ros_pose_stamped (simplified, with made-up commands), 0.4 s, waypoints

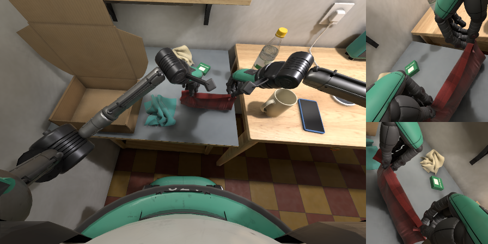R 461 -193 118, -1 -1 -100, 90 44 -1, 0, tips 16 50 122, 21 62 124, 4 55 125, -13 55 122, -28 58 109. L 479 -37 110, -1 0 -100, -85 52 1, 0, tips 15 -41 126, 23 -51 126, 2 -47 126, -13 -47 122, -27 -49 110. Base. Head 0 55. Camera 129 0 543, 46 0 -89, 0 -100 0
right_pose: {position: {x: 0.4614, y: -0.1926, z: 0.1184}, orientation: {x: -0.531, y: -0.848, z: 0.005, w: 0.003}}
right_gripper: {position: 0.0000}
right_thumb: {thumb_x: 0.0161, thumb_y: 0.0498, thumb_z: 0.1222}
right_index: {index_x: 0.0214, index_y: 0.0616, index_z: 0.1242}
right_middle: {middle_x: 0.0037, middle_y: 0.0551, middle_z: 0.1247}
right_ring: {ring_x: -0.0128, ring_y: 0.0554, ring_z: 0.1218}
right_little: {little_x: -0.0280, little_y: 0.0577, little_z: 0.1095}
left_pose: {position: {x: 0.4793, y: -0.0372, z: 0.1104}, orientation: {x: 0.488, y: -0.873, z: -0.004, w: 0.005}}
left_gripper: {position: 0.0000}
left_thumb: {thumb_x: 0.0146, thumb_y: -0.0407, thumb_z: 0.1258}
left_index: {index_x: 0.0225, index_y: -0.0509, index_z: 0.1259}
left_middle: {middle_x: 0.0021, middle_y: -0.0474, middle_z: 0.1258}
left_ring: {ring_x: -0.0128, ring_y: -0.0469, ring_z: 0.1217}
left_little: {little_x: -0.0271, little_y: -0.0486, little_z: 0.1096}
base: {forward: 0.0000, left: 0.0000, turn_left: 0.000}
head: {pan: 0.001, tilt: 0.959}

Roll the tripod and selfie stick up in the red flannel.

right_pose: {position: {x: 0.4882, y: -0.1951, z: 0.1099}, orientation: {x: -0.533, y: -0.846, z: 0.022, w: 0.014}}
right_thumb: {thumb_x: 0.0182, thumb_y: 0.0706, thumb_z: 0.1110}
right_index: {index_x: 0.0208, index_y: 0.0504, index_z: 0.1210}
right_middle: {middle_x: 0.0043, middle_y: 0.0481, middle_z: 0.1216}
right_ring: {ring_x: -0.0128, ring_y: 0.0553, ring_z: 0.1217}
right_little: {little_x: -0.0280, little_y: 0.0571, little_z: 0.1095}
left_pose: {position: {x: 0.5044, y: -0.0393, z: 0.1025}, orientation: {x: 0.488, y: -0.873, z: -0.019, w: 0.012}}
left_gripper: {position: 0.0003}
left_thumb: {thumb_x: 0.0186, thumb_y: -0.0747, thumb_z: 0.1105}
left_index: {index_x: 0.0186, index_y: -0.0312, index_z: 0.1168}
left_middle: {middle_x: 0.0045, middle_y: -0.0389, middle_z: 0.1212}
left_little: {little_x: -0.0270, little_y: -0.0486, little_z: 0.1096}
